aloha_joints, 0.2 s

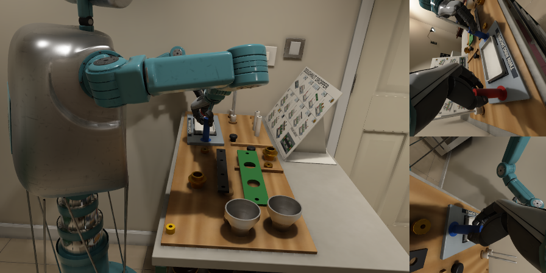R joints 111 31 -118 109 100 -21 -50, 468 -8 98, 45 17 -88, -35 94 0, 20, tips 16 28 125, 21 64 126, 4 64 126. L joints 51 33 -23 90 71 -81 -72, 585 214 100, 45 1 -89, -1 100 0, 20, tips 17 -28 125, 22 -63 125, 4 -63 126. Torso joints 299. Base. Camera -124 -943 532, 49 77 -41, 86 -51 7
[0.889, 0.571, -0.409, 1.566, 1.233, -1.406, -1.256, 0.21, 0.017, -0.028, 0.125, 0.022, -0.063, 0.125, 0.004, -0.063, 0.126, 1.929, 0.540, -2.058, 1.908, 1.745, -0.372, -0.877, 0.21, 0.016, 0.028, 0.125, 0.021, 0.064, 0.126, 0.004, 0.064, 0.126, 0.299, 0.000, 0.000, 0.000]

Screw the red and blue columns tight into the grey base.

[0.853, 0.573, -0.412, 1.651, 1.109, -1.359, -1.064, 0.24, 0.017, -0.026, 0.125, 0.022, -0.065, 0.125, 0.004, -0.065, 0.126, 1.853, 0.568, -1.963, 1.867, 1.875, -0.467, -1.106, 0.25, 0.016, 0.027, 0.124, 0.021, 0.065, 0.126, 0.004, 0.065, 0.126, 0.299, 0.000, 0.000, 0.000]
